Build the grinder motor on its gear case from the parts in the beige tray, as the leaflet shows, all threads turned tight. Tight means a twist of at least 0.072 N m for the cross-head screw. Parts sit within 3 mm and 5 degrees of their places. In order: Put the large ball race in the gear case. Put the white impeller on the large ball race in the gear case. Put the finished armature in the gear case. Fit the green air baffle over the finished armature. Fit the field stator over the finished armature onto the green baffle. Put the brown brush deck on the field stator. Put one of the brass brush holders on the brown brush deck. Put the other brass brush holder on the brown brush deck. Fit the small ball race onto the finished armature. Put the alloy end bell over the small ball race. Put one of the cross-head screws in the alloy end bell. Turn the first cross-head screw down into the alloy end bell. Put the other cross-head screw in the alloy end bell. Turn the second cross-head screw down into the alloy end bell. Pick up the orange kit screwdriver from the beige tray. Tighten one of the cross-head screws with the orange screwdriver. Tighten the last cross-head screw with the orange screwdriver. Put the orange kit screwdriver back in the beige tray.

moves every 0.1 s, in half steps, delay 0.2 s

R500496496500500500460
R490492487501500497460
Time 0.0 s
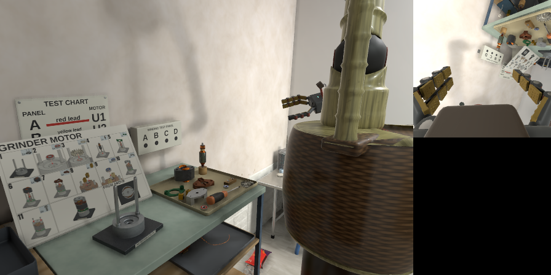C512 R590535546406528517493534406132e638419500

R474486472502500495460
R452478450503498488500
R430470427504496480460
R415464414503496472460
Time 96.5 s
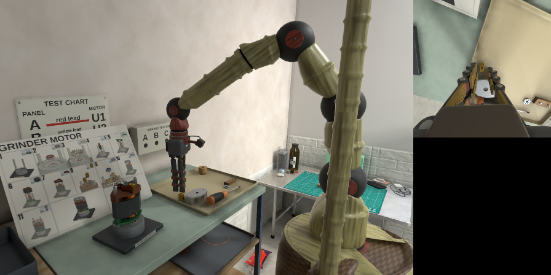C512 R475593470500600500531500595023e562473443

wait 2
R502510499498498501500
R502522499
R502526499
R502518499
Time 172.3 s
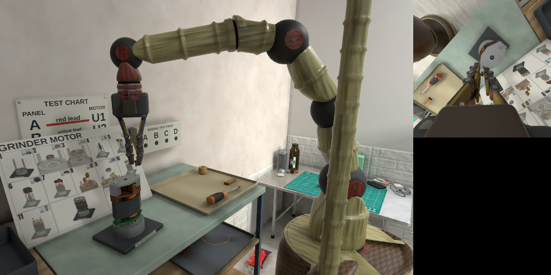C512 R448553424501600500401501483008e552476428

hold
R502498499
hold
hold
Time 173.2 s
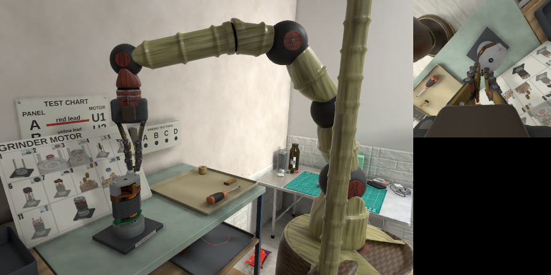C512 R448556423500600500401499483008e552476428

R502506499
R503504501
R503504501
R504504500
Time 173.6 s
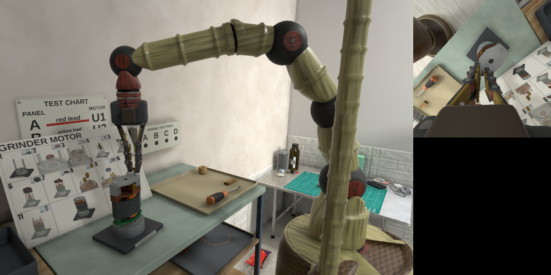C512 R448557423500600500401500483008e552477428

R504504498
R504506498
R502506499
R503506501
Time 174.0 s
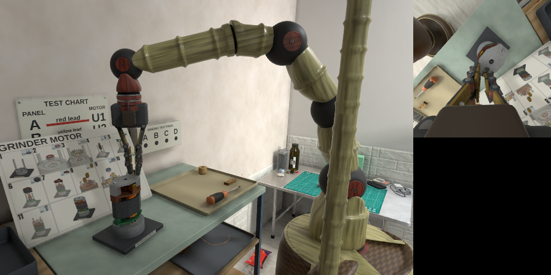C512 R448559423500600500401499483008e552477428

R503506501
R504504500
R504496500
hold
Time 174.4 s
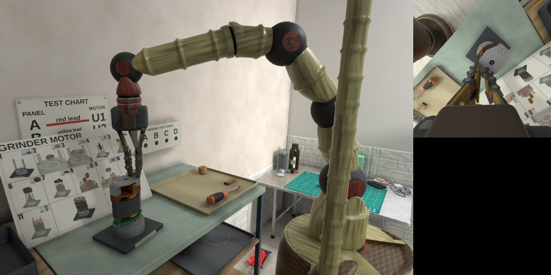C512 R448561423500600500401499483008e551477428

hold
hold
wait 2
R502496499500506500500
R500496500500546500500
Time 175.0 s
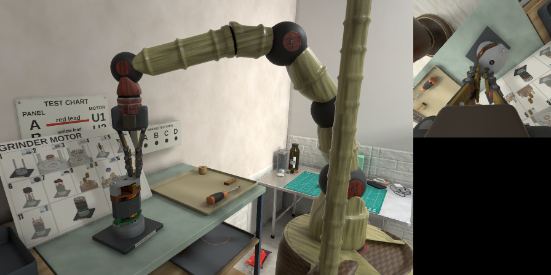C512 R448561423499600500401499483008e552477428

R497496499500588500500
R496496500500610500500
R496496502501614502500
R497496504501616502500
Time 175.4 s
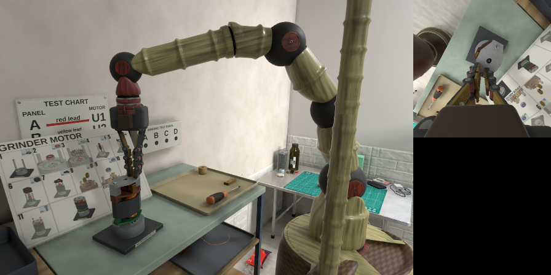C512 R447561423500600500400500505008e551477428

R500496504501616502500
R500496504500616500500
R503496505500616500500
R504496505500616500500
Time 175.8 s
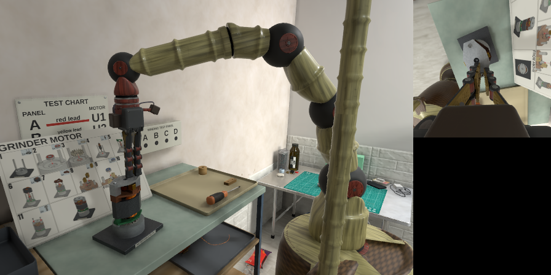C512 R446561424499600500444500583008e550478428

R505496506501616502500
R507496506501616502500
R508496503500616500500
R510496502498616501500
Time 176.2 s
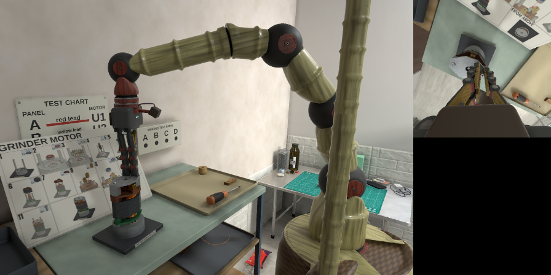C512 R445561425500600500514500599008e550478429

R510496502498616501500
R511496499500616500500
R510496498500616500500
R512496497498616501500
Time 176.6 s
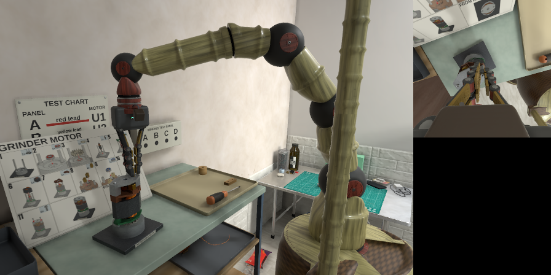C512 R446561427499600500588501547008e551477429

R511496495498616501500
R510496493498616501500
R507496492498614501500
R507496490498614501500
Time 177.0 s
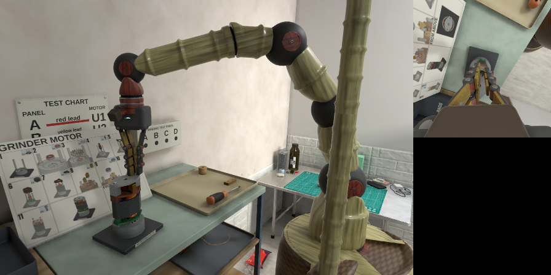C512 R448561427499600500594501465008e552477429

R505496491498608501500
R504496494498570501500
hold
R503494496498504501500
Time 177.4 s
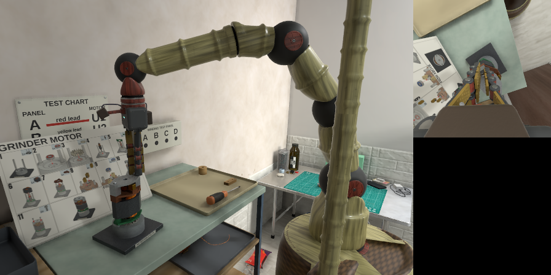C512 R449561426499600500539501408008e553476429

hold
hold
R504496500500500500500
hold
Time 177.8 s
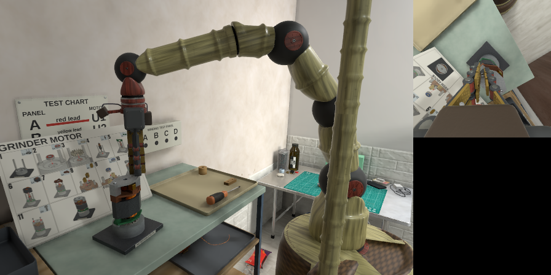C512 R449561426499600500527500404008e553476429

hold
hold
R504496498500500500510
R504496498500500500508
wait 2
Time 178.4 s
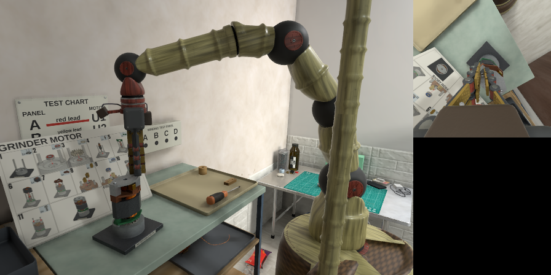C512 R449561426499600500527500404008e553476429

R503496501
hold
R503498501500496500500
R501496502500462500500
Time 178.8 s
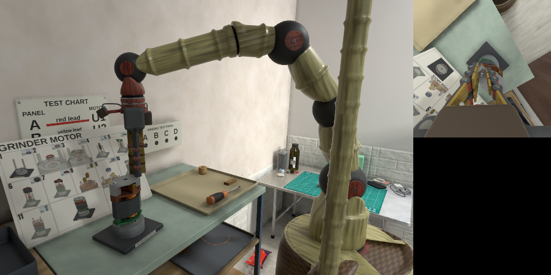C512 R449561426499600500527500404016e553476429

R499494503500418500500
R498494505500392500500
R498494505500382500500
R497496504500378500500
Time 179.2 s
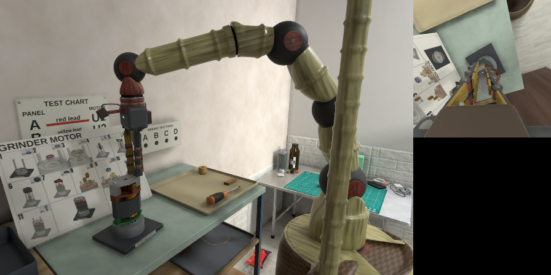C512 R449561426499600500561500421016e553476429

R496496502499376498500
R496496502499376498500
R496496500500376500500
R496496497500376500500
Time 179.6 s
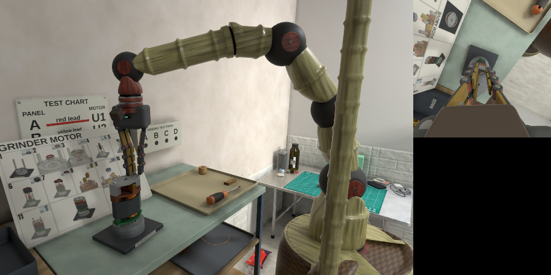C512 R447561427500600500600500497016e551477429

R497496495500376500500
R497496495500376500500
R499496494500378500500
R501496493500378500500
